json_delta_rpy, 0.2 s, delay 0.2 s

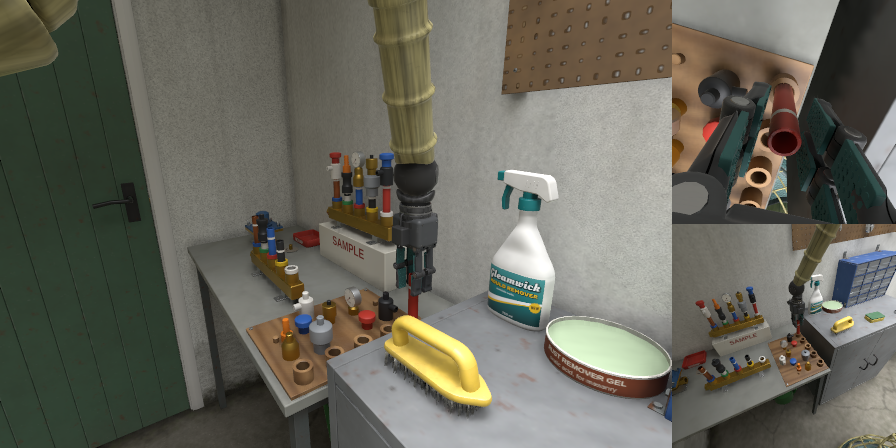R 706 -509 119, 0 0 -100, -69 -73 1, 34. Camera 16 -543 449, 92 27 -28, 27 -96 -4

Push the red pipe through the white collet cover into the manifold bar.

{"arm": {"position": {"x": 0.3, "y": -0.3, "z": 0.3}, "rotation": {"roll": 0.0, "pitch": 0.0, "yaw": 0.5}, "grip": 0.00}}
